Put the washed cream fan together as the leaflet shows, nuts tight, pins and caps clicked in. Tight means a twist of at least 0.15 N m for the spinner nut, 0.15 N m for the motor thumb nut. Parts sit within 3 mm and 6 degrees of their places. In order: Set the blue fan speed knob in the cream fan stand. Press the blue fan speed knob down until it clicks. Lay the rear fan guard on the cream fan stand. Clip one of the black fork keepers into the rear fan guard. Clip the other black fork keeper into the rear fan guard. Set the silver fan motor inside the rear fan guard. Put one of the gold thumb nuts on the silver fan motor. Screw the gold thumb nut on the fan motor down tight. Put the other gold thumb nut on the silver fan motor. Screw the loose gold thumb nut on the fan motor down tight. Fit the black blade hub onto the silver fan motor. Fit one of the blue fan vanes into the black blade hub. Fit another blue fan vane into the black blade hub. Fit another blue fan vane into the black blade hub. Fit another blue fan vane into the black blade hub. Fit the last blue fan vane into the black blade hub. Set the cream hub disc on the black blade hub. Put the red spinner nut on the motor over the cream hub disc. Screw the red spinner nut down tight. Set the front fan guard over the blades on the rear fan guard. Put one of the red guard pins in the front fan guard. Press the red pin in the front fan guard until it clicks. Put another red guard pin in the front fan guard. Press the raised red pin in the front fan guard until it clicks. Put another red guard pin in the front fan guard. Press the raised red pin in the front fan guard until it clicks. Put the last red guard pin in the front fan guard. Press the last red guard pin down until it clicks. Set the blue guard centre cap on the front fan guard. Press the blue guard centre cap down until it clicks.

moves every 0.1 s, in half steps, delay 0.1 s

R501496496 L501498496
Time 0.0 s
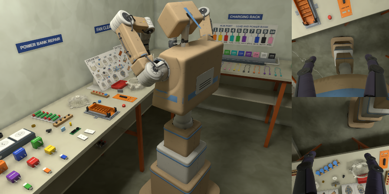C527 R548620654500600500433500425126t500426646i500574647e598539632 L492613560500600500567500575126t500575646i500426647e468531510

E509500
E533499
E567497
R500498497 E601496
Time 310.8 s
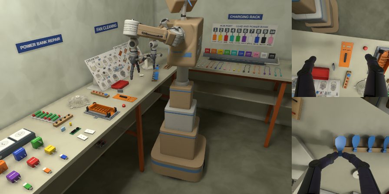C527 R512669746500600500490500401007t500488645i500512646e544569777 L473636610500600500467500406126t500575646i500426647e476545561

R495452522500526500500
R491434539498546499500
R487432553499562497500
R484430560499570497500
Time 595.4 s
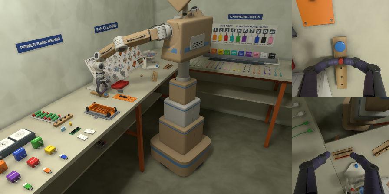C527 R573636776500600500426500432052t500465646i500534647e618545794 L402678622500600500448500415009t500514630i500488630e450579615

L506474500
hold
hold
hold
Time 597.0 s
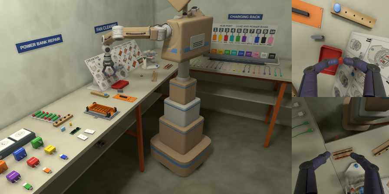C527 R573636776500600500426500432052t500465646i500534647e618545794 L415655654500600500402500518009t500514630i500488630e448561619

L531454572500578500500
L529452573499578498500
L530456570499576498500
L528454571500576500500
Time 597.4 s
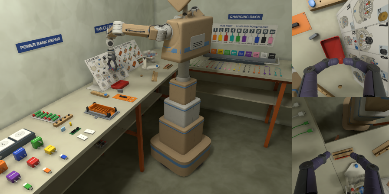C527 R573636776500600500426500432052t500465646i500534647e618545794 L421645671500600500431500572009t500514630i500488630e448554628

L531454572500578500500
L530454570500578500500
L530456568502574499500
L527456567502572499500
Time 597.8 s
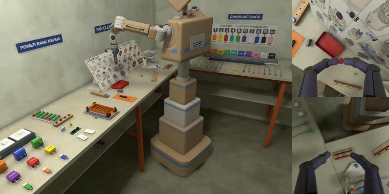C527 R573636776500600500426500432052t500465646i500534647e618545794 L427636686500600500480500598009t500514630i500488630e451548639

L523464554500560500500
L517472539500544500500
L510484520500524500500
L504494505t500497499
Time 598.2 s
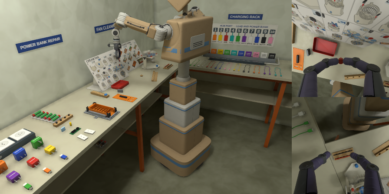C527 R573636776500600500426500432052t500465646i500534647e618545794 L431630696500600500516500599009t500514630i500488630e455543649

Lt500498500i500504499
L503498497502500499500
Lt500498499
hold
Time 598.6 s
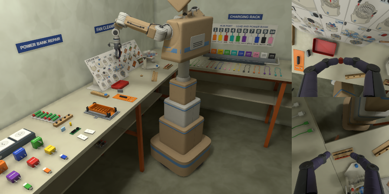C527 R573636776500600500426500432052t500465646i500534647e619545794 L431630697500600500520500598010t500515631i500488631e455542650

hold
hold
L501498496
hold
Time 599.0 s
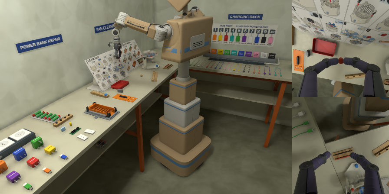C527 R573636776500600500426500432052t500465646i500534647e619545794 L431630697500600500520499598010t500515630i500488631e455542650

hold
hold
B501499497
B504497488
B507493475
